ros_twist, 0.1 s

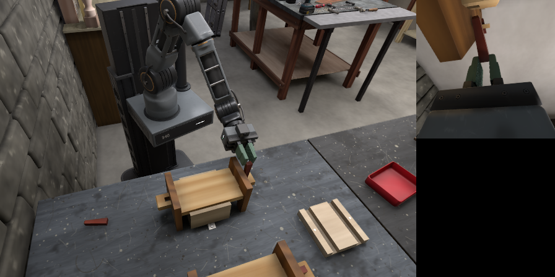R 568 37 166, 93 -28 -22, 27 96 -7, 17. Base. Camera 909 -350 715, -59 42 -69, 56 83 3

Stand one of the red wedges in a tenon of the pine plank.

twist: {linear: {x: -0.011, y: -0.002, z: -0.034}, angular: {x: 0.00, y: 0.00, z: 0.00}}
gripper: {position: 0.009}
cmd_vel: {linear: {x: 0.000, y: 0.000}, angular: {z: 0.00}}
